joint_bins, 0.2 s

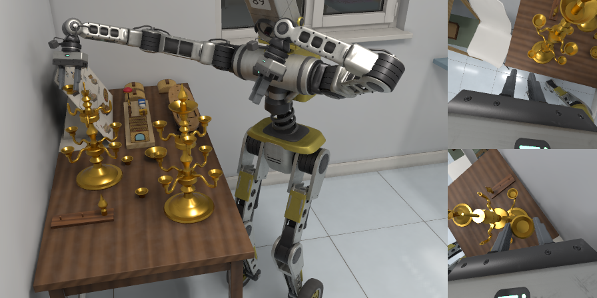R joints 111 73 -93 48 -74 89 -47, 480 -592 1130, 43 22 -88, 42 -91 -2, 45. L joints 124 45 -78 128 -74 89 47, 337 96 1208, 44 -19 -88, -63 -77 -15, 24. Torso joints 440. Base. Camera 1382 758 1743, -70 -52 -50, -59 81 -1

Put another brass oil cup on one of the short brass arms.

121 131 129 123 135 126 108 80 128 128 128 128 128 128 128 55 128 128 128 128
